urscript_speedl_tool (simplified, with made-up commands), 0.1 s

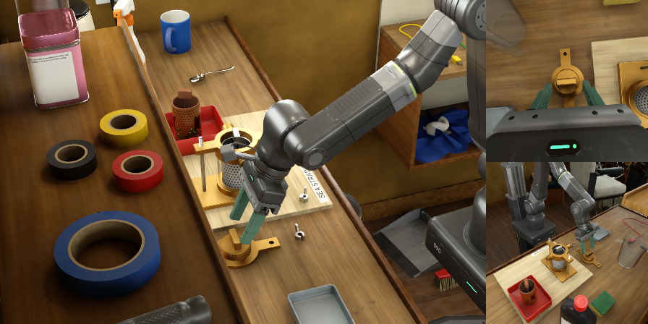R -29 992 1147, -40 91 -11, -27 0 96, 61. Base. Camera 1959, -2 59 80, 100 3 0

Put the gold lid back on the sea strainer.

speedl(in_tool([-0.002, 0.000, 0.075, 0.00, 0.00, 0.00]), a=5)
rq_move(113)
set_base([0.000, 0.000, 0.00])
